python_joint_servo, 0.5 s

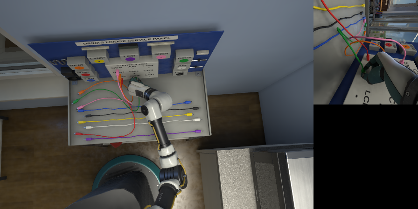R joints 13 24 94 57 -54 -99, 578 -298 91, 76 -16 -63, 22 97 3, 0, tips 16 37 124, 16 57 126, 6 45 63, -10 43 56, -22 42 51. Torso joints 440. Base. Camera 236 -290 1270, 17 -6 -98, -32 -95 0
arm.servo_j([0.225, 0.417, 1.648, 0.992, -0.950, -1.725])
arm.gripper.move(0.000)
arm.move_thumb(0.016, 0.037, 0.124)
arm.move_index(0.016, 0.057, 0.126)
arm.move_middle(0.006, 0.045, 0.063)
arm.move_ring(-0.010, 0.043, 0.056)
arm.move_little(-0.022, 0.042, 0.051)
torso.move(0.440)
base.move(0.000, 0.000, 0.000)

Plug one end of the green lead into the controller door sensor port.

arm.servo_j([0.253, 0.411, 1.607, 0.997, -0.948, -1.750])
arm.move_thumb(0.019, 0.073, 0.105)
arm.move_index(0.024, 0.020, 0.104)
arm.move_middle(0.006, 0.045, 0.062)
